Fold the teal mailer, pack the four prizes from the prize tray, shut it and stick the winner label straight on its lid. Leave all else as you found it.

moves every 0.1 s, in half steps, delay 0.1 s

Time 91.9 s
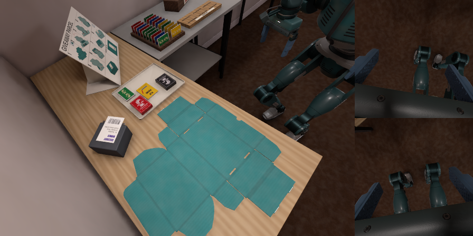C556 R586616407500600500458500591110e577570481 L632608338501600499458501591110e705547322

hold
B503500501
B510498503
B521497506
B531495509
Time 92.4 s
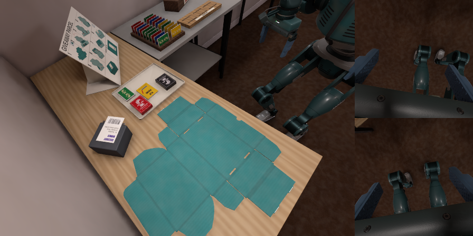C556 R584616405500600500457500590110e575570480 L630607337500600499457501590110e703547322

B540494511
B547493513
B555492515
B560491517
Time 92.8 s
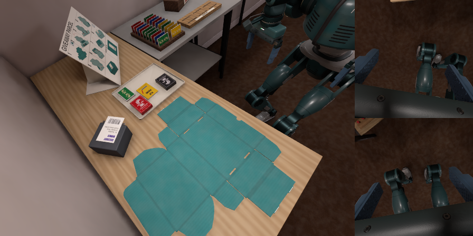C556 R567616396500600500454500589110e558570471 L615607329500600499454501589110e691547317

B562491518
B564491519
B564491518
B563491518
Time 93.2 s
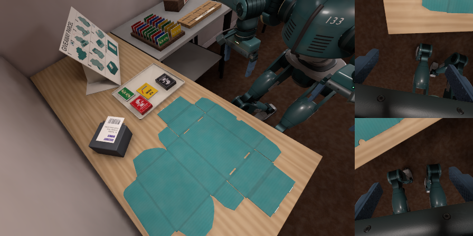C556 R542616381501600500449500586110e529570456 L594608317501600499449501586110e671547309

B561491517
B555492516
B550493514
B543494512
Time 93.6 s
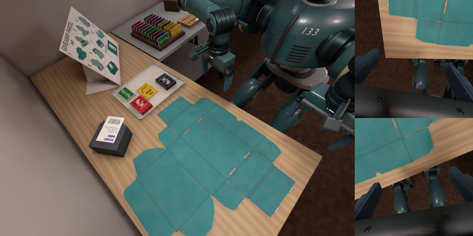C556 R518616364501600500444500583110e497570435 L573608303501600499444501583110e648547299

B534494510
B525496508
B514498504
hold
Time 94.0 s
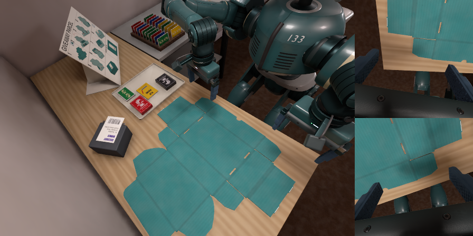C556 R508616357501600500442500582110e487570428 L565608297501600499442501582110e641547295

hold
hold
hold
hold
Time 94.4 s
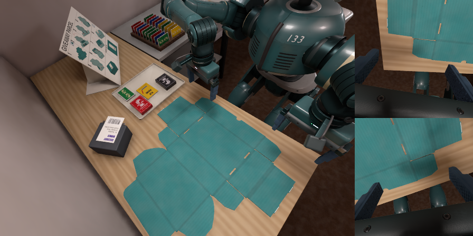C556 R508616357501600500442500582110e486570428 L565608297501600499442501582110e640547294

hold
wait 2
L502498496500498500500
L508496490500494502500
L512496484500492504500
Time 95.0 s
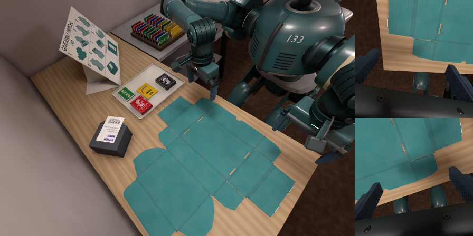C556 R508616356501600500442500582110e486570428 L565607296500600499441501581110e640547294

L518496478500488506500e528510502
L522494472502484506500e534512502
L526494470502484508500e538518500
L528496468504482508500e544524500
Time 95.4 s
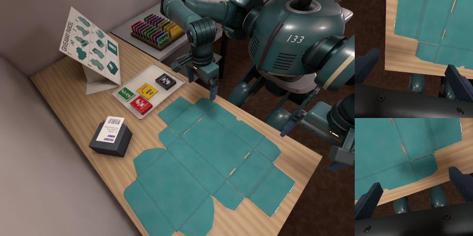C556 R508616356501600500442500582110e486570428 L570606290495600500432496574110e649551294

L532498466506478510500e546530500
L534502466506476512500e550536500
L534506468508478512500e548544498
L530512470510478512500e544550496
